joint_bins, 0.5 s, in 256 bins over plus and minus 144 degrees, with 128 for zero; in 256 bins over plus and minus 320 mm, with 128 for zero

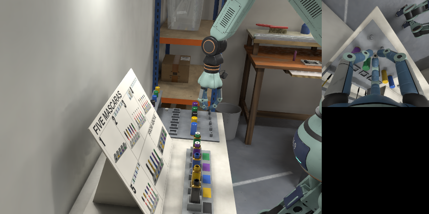R joints 27 31 115 7 27 -142, 376 -207 51, 0 -1 -100, -33 94 -1, 12, tips 0 -15 146, 12 7 145, -12 7 146. Torso joints 280. Base. Camera 430 977 559, 10 -91 -41, -99 -13 4

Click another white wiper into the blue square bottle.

114 120 133 125 130 158 15 128 128 128 128 128 128 128 128 128 128 128 128 128
